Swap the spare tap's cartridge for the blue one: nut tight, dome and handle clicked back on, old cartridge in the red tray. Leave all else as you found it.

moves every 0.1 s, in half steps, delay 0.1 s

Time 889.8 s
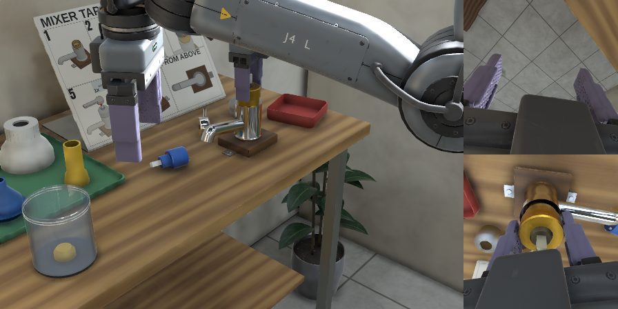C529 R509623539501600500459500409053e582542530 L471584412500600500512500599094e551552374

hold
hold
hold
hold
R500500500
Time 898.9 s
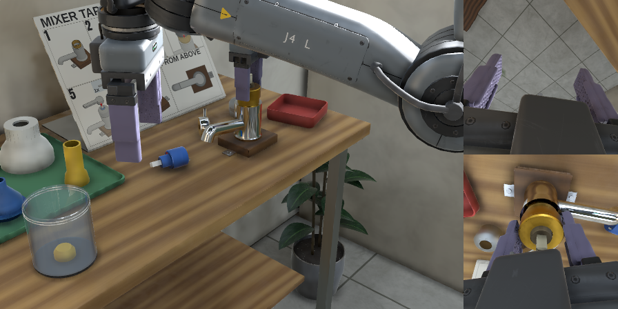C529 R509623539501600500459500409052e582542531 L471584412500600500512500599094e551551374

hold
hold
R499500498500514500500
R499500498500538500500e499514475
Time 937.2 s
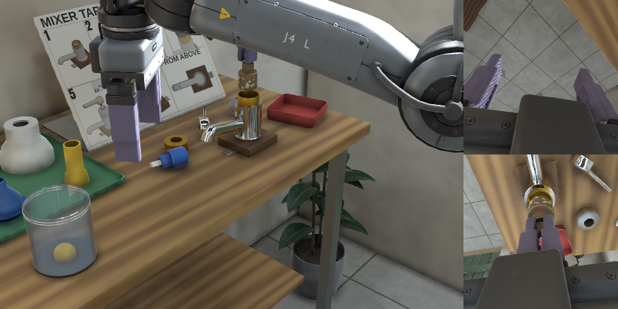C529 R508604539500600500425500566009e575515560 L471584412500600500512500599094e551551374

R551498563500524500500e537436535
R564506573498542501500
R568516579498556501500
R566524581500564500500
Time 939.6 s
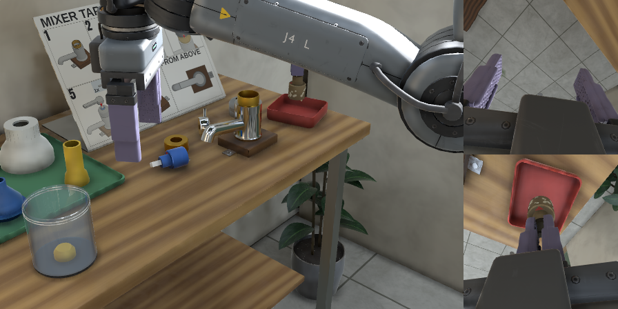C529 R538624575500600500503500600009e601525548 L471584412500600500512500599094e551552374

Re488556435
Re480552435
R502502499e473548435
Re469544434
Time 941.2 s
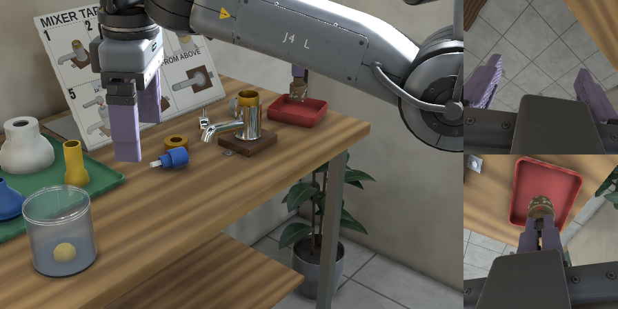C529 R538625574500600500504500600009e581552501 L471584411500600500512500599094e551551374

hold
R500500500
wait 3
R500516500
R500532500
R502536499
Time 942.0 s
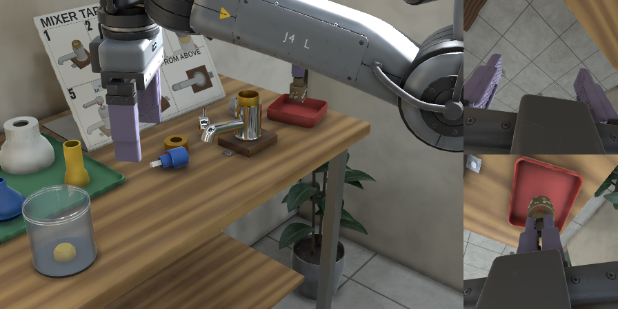C529 R538626574500600500504500600009e582552502 L471584412500600500512500599094e551551374

R500532500
R500526500
R501516502
R500508500
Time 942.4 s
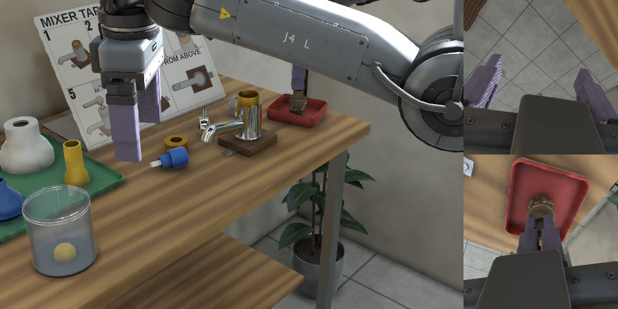C529 R538633574500600500504500600009e584551505 L471584412500600500512500599094e551551374

R500504500500500500516
hold
hold
hold
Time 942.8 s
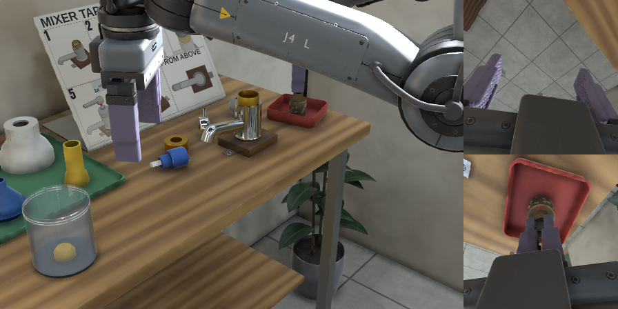C529 R538635574500600500504500600009e584551506 L471584412500600500512500599094e551551374

hold
hold
hold
hold
R498480499
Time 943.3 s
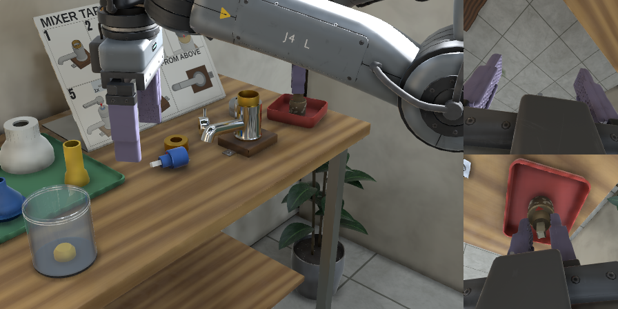C529 R538635574500600500504500600025e585551506 L471584412500600500512500599094e551551374

R498458499500500500522
R492452492
R480458481
R456466460500496500500
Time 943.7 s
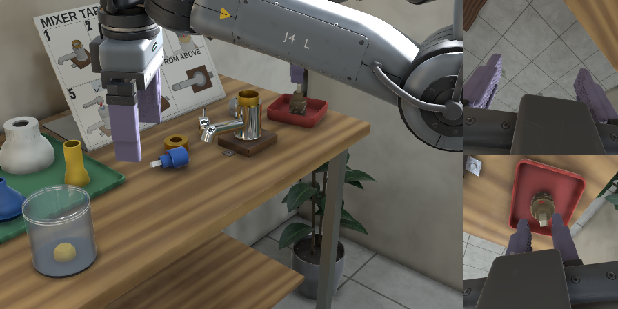C529 R537627574500600500504500600029e583552502 L471584412500600500512500599094e551551374

R434470444500492500500
R424478436500490500500
R423484432500486500500
R423490432500482500500
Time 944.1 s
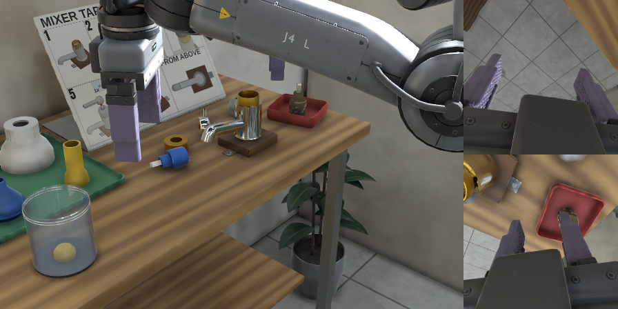C529 R522620561500600501497499600047e579552496 L471584412500600500512500599094e551551374

R420494431498480501500
R421496433498480501500
R421498433500478500500
R421502433500476500500
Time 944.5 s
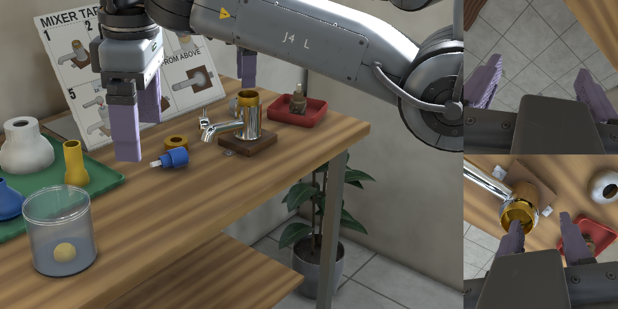C529 R505619545500600500482500598047e576552495 L471584412500600500512500599094e551551374

R421506433500476500500
R421510433498476501500
R421512433498478501500
R423516432501480502500
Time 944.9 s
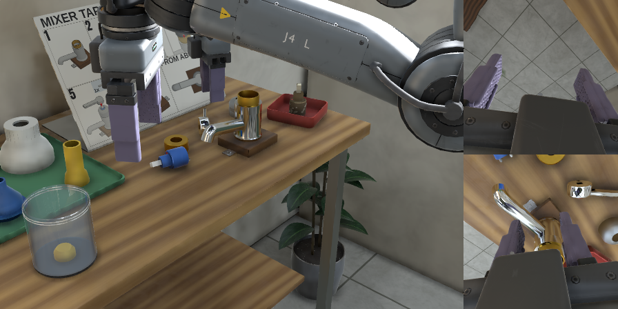C529 R488621530500600500464500593047e570552498 L471584412500600500512500599094e551551374

R423520434501480502500
R426528436498482501500
R429536441498486501500
R447542452501492502500
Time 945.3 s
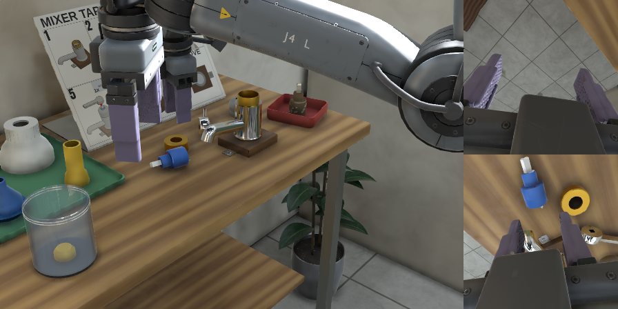C529 R471626516500600500451500587047e557549502 L471584412500600500512500599094e551551374

R467544470501496502500
R484544486
R493538498500498500500
R500522500
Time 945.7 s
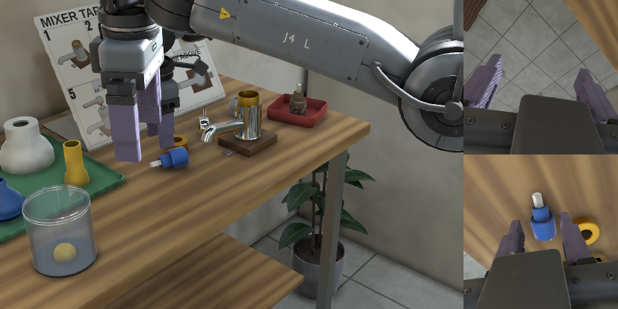C529 R464636510500600500449500586047e546545504 L471584412500600500512500599094e551551374

hold
R500500500
hold
R500502500
R499516498
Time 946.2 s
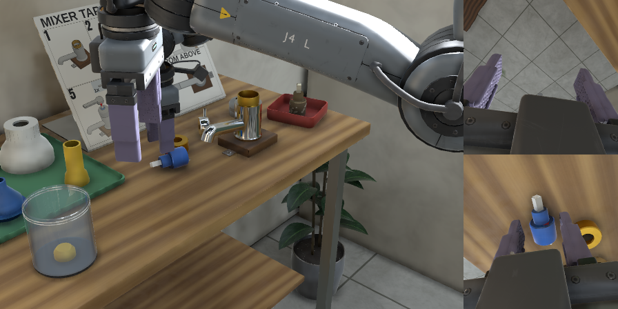C529 R464638510500600500448500585047e545544504 L471584412500600500512500599094e551551374

R499530498
R499538498
R499542498501498502500
R499534498
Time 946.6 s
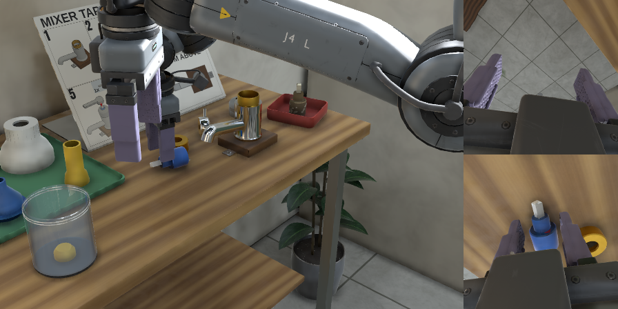C529 R464644510500600500448500586047e541543504 L471584412500600500512500599094e551551374

R502522499
R502512499
hold
R500500500
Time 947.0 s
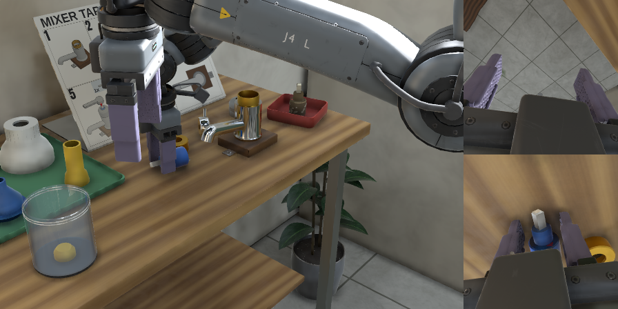C529 R464649510500600500447500585047e536540503 L471584412500600500512500599094e551551374

R500500500500500500463
hold
hold
hold
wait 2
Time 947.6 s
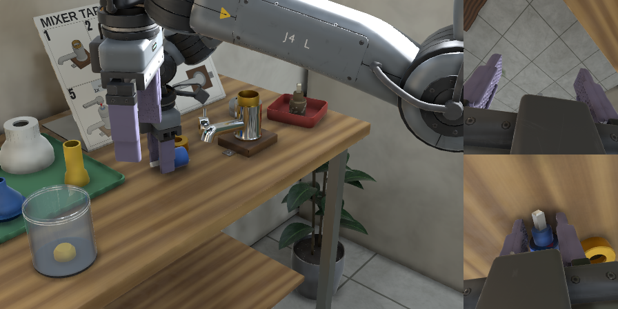C529 R464649510499600500447500585032e536540503 L471584412500600500512500599094e551551374

hold
hold
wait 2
R501486498
R504474493500502500500
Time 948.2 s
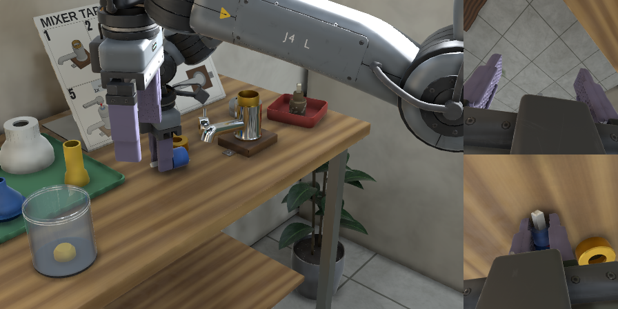C529 R464649509499600500447500585023e536540503 L471584412500600500512500599094e551551374

R520476474500510500500
R534484451499518498500
R544492442499526498500
R546496450500534500500
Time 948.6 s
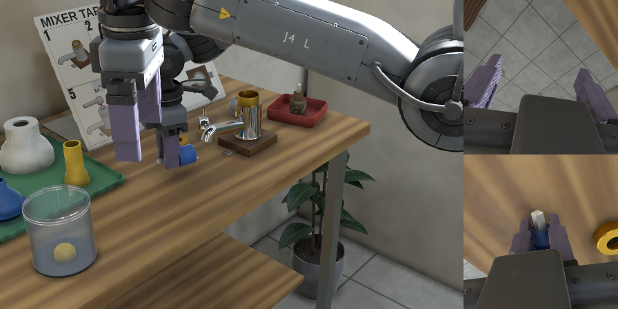C529 R470644502500600500456500590023e547546501 L471584412500600500512500599094e551551374

R549500459500538500500
R553502467500538500500
R563504472500536500500
R572506476500534500500
